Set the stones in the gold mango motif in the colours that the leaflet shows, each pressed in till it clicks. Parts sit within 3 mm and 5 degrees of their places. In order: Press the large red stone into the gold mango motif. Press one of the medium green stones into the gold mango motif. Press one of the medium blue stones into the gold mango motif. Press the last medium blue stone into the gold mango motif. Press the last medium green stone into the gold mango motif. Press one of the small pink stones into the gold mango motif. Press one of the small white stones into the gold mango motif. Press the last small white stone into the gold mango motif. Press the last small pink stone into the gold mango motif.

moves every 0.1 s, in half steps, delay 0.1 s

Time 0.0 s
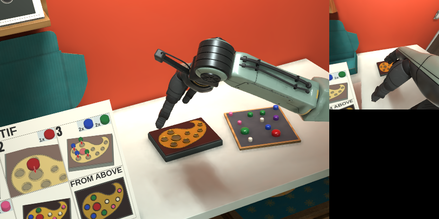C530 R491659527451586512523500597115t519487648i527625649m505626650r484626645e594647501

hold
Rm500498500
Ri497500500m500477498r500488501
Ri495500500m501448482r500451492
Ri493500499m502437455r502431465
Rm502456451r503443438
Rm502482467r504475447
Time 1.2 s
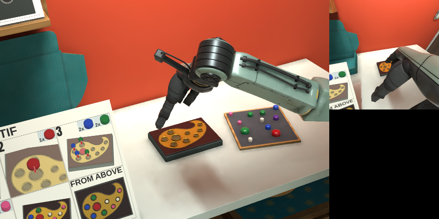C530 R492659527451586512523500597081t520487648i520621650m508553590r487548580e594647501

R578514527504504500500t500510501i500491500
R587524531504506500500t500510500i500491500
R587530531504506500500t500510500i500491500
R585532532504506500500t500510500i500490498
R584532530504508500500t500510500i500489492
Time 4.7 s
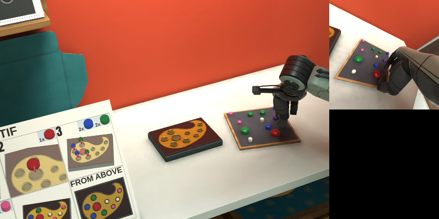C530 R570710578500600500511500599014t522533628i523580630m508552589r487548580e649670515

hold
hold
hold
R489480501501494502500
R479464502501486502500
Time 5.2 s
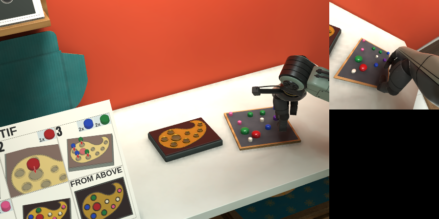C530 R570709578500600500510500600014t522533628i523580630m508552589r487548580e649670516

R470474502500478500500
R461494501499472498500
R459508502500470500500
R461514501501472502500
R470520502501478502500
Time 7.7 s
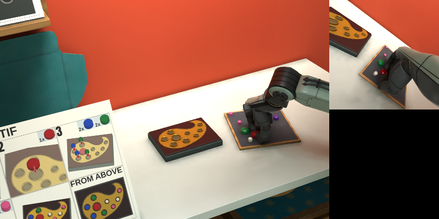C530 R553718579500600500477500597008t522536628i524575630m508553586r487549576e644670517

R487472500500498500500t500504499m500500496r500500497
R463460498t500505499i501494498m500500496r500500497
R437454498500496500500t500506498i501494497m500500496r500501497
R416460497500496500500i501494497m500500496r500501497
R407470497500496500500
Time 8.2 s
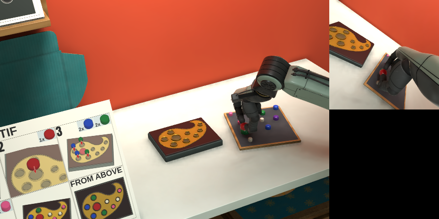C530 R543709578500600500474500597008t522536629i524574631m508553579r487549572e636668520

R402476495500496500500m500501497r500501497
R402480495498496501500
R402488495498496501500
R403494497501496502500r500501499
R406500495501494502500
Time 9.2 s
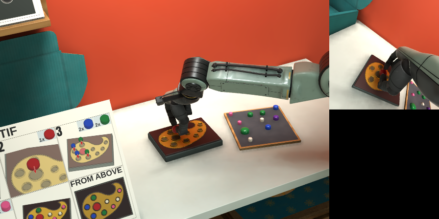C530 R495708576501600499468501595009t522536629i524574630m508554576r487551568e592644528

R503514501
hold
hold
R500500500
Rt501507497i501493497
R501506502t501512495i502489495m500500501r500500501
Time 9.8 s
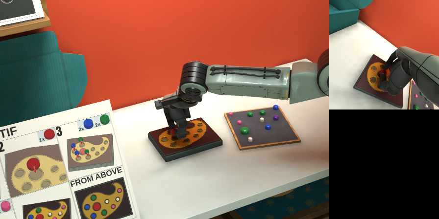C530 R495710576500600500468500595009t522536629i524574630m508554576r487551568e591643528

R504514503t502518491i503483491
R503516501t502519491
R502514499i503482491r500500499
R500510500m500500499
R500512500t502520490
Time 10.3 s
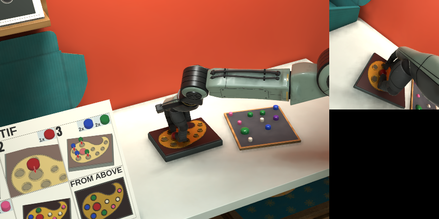C530 R495713576500600500468500595009t523536629i524574631m508554577r487551568e591643528

R502520499
R502530499
R502532499
hold
R500528500499500498500
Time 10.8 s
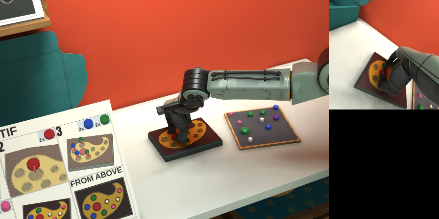C530 R495715576499600500468499595009t522536628i524574631m508554576r487551567e591642528

hold
Rt502519492
R500520500t502516493i503485492
R500508500t502514494i503487493
R500498500t501513495i502488495
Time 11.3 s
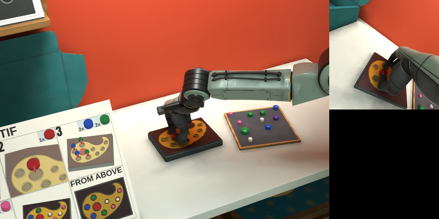C530 R495715576499600500468499595009t522536629i524574631m508554576r487551567e591643528

R500492500t501512495i502489495
R500490500
Rt502511495i502490495
hold
Rt501510495
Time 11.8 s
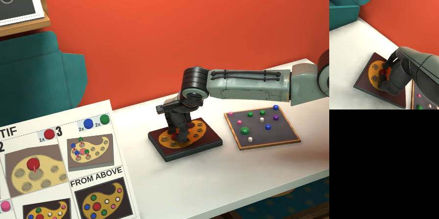C530 R495714576500600500468500595008t522536629i524574631m508554576r487551567e592644528

Rt501509496i501491496
R503486501t500504498i500496498
R509474505t501500500i500501500
R529470513t500498501m500500501r500500501
R550470525t500497501m500499506r500498506
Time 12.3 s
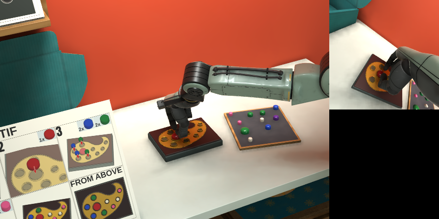C530 R496710577500600500468500595006t523538628i524572630m508554576r487551567e593645528

R569472535i500502500m500500507r500499506
R581480543t500501500m500500507r500499507
R588488544m500500507r500499506
R591492545t500501500m500499506r500499505
R591498545r500499503
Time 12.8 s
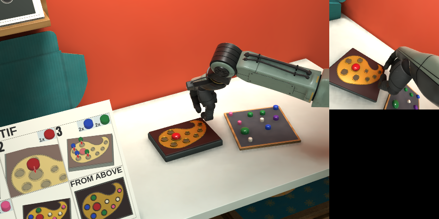C530 R517703588499600500468500595008t522537629i524576631m508553587r487549577e609656530

R590502547m500500502
R587506546r500500501
R587508546
R586514543
R582520540
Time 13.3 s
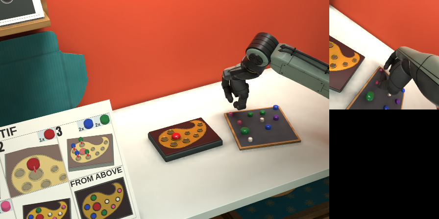C530 R542704601499600500468500595008t522537629i524576631m508552589r487549580e627664530

R565524533
R539526521
R519520511
R506508504
hold
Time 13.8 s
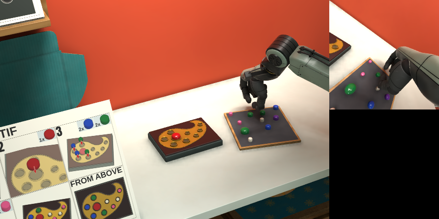C530 R554710607500600500468500595008t522537629i524576631m508552589r487549580e636667529

hold
R495518498
R488536499
R491536500
R498528501t500501500i500498500
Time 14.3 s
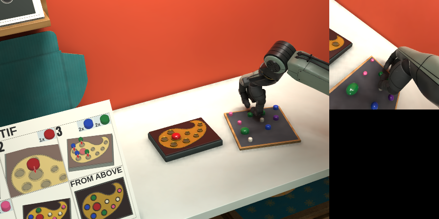C530 R553715607500600500468500595008t522537629i524576631m508552589r487549580e636667529

R500518500t500504500i500495500
R500508500i501495500
Rt500504500i501494500
Rt500499500i501494500
Rt500500499i500498499
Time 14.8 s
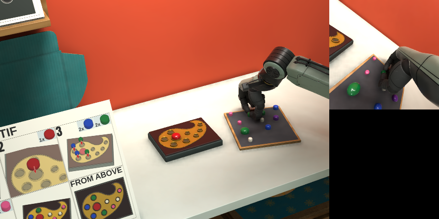C530 R553718607500600500468500595002t522540629i525570632m508552589r487549580e636667529

Rt500502497i500497497m500500497r500500497
Ri500499498m500500496r500500496
Rt501505498i501496498
R499498498t501506499i501495498m500500496r500500497
R496486495m500500496r500500497
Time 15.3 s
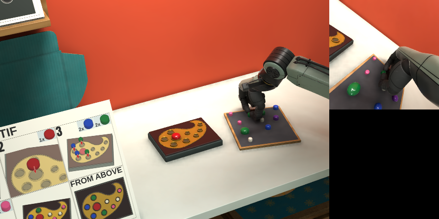C530 R553718607500600500468500595002t522540628i525569631m508553586r487549576e636667528

R487470491t501507498i501494497m500500496r500500497
R464458477500502500500m500500496r500501497
R444456463i501493497m500500496r500501497
R427462451500504500500
R419470444500504500500m500501497r500501497
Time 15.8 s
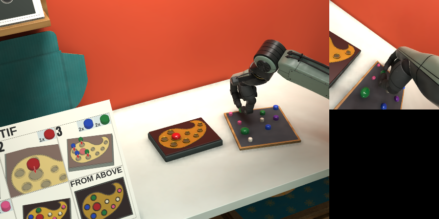C530 R543709600500600500469500595002t523540629i524570631m508553579r487550571e631665529

R416480443499504498500
R416486441499504498500
R416490441500504500500t500507497r500501499
R416496441498504501500
R414502442498504501500
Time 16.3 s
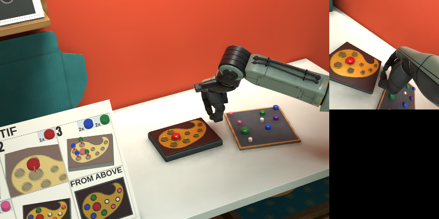C530 R520705584500600500474500596002t522540629i524569631m508554576r487551568e614659528

R419510444
R438520455501502502500
R458526469
R480522486
R494516496
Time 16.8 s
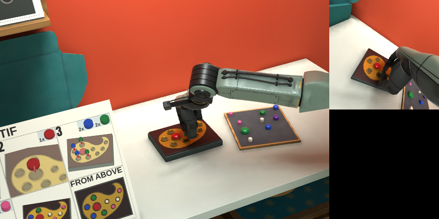C530 R502710572500600500476500597002t522540629i524569631m508554576r487551568e598650525

hold
hold
hold
hold
R503506501t501511495i502489494m500500501r500500501
R503510501t502517491i503484490
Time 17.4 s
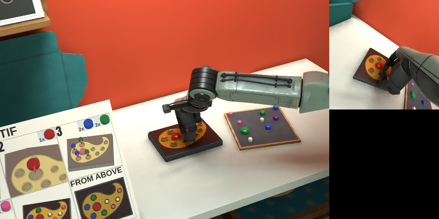C530 R502711572500600500476500597002t522540629i524569631m508554576r487551568e598649525

R503510501t503519490i504482489
R502510499t502519490i501481488m500500499r500500499
R500512500
R500516500
R502524499t503520490
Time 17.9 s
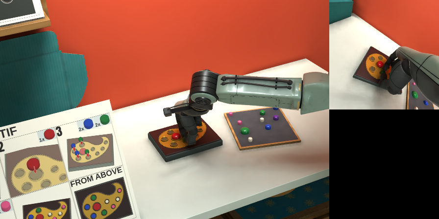C530 R502714572500600500476499597002t522540629i525569631m508554576r487551568e598649525

R502532499
R502532499
hold
hold
R502516499t503519491i503483490
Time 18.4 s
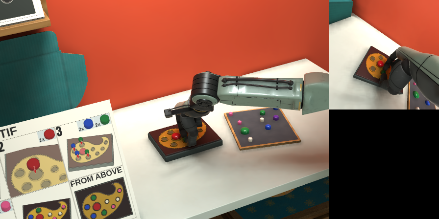C530 R502715572498600501476499597002t521540629i525569631m508554576r487551568e598649525

R502504499t503516493i502485492
R502496499t503514494i503487494m500501499r499501499
R502490499t502511495i502490495
hold
Rt501510495
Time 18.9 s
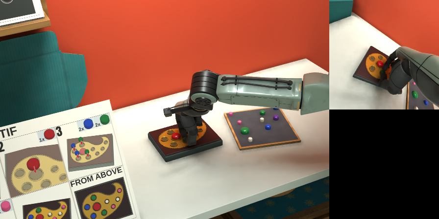C530 R502714572500600500476500597002t522540629i525569632m508555575r486552567e598650525

hold
hold
R506482504t501505498i501495497
R516470510t501500500i501500500
R540466523500496500500t500497501i500504502m500500501r500499501
R565470537499494498500t500493501i499509501m500499506r500498506
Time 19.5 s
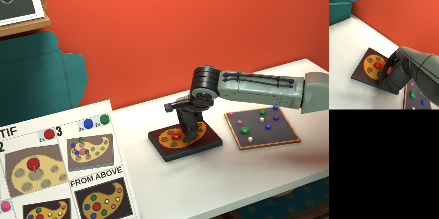C530 R504710573500600500476500597000t522544628i525566630m508555575r486552567e600651525

R582476549499492498500t500494500i499508500m500499507r500499507
R588482553500490500500t500497500i499505499m500500507r501499506
R591490554500490500500m500500507r501499506
R593494554499492498500m500499506r500498505
R592496555499492498500m500499505r500499504
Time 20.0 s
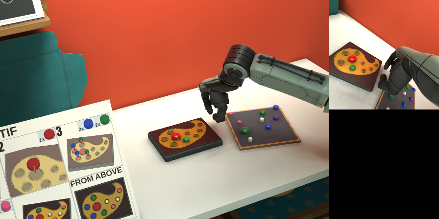C530 R525704586499600500468500595009t522537629i524576631m508554585r487550575e619661527

R592500555499490498500
R592502555501490497500
R591504554502492499500
R591506554500492500500
R591510554500492500500
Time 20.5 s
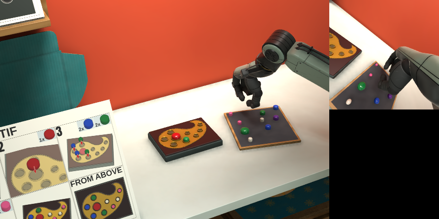C530 R551704601500600500459500591008t522537629i524576630m508553590r487549579e636667527

R588514553502492499500
R582520549502492499500
R561524537500494500500
R538526524
R518516509
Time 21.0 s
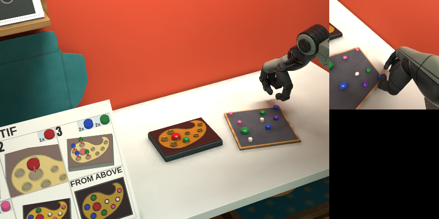C530 R573708614499600500452500588008t522537629i524576630m508553590r487549579e647669526

R505504502501500497500
R500500500
hold
R497504499
R492518497
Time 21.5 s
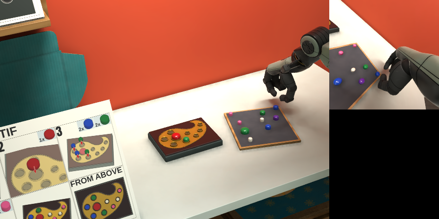C530 R576710616500600500452500588008t522537629i524576630m508553590r487549579e647669526

R487532495
R489534496
R497528499t500501500i500498500
R502516499t500505500i500495500
R500508500501500502500
